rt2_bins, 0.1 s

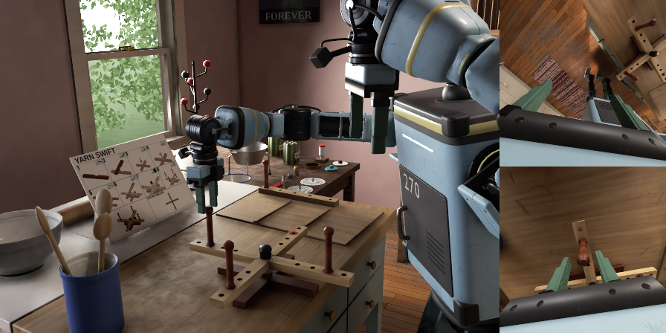R 584 -205 187, 0 -1 -100, -55 -84 1, 46. L 307 272 464, 0 0 -100, 0 -100 0, 110. Base. Camera 554 1053 645, -7 -96 -27, -100 8 -3

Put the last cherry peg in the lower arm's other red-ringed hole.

0 126 122 137 128 128 128 147 128 128 128 128 128 128 0 128 128 128
